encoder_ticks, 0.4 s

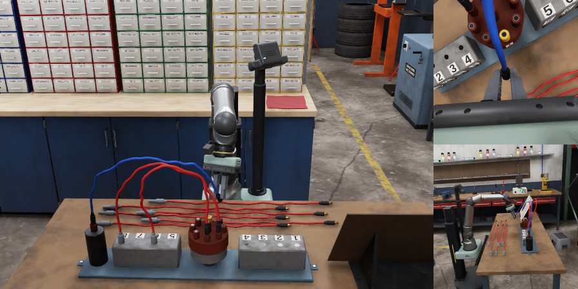R joints 8 7 11 86 -8 66 31, 564 -6 188, 37 -8 -93, -42 -90 -9, 14. Torso joints 249. Base. Camera 1818 38 917, -91 -4 -41, -3 100 -2
2145,2126,2178,3023,1959,2804,2396,14,249,0,0,2048

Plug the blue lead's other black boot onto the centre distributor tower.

2200,2085,2168,3091,2044,2537,2080,0,249,0,0,2048
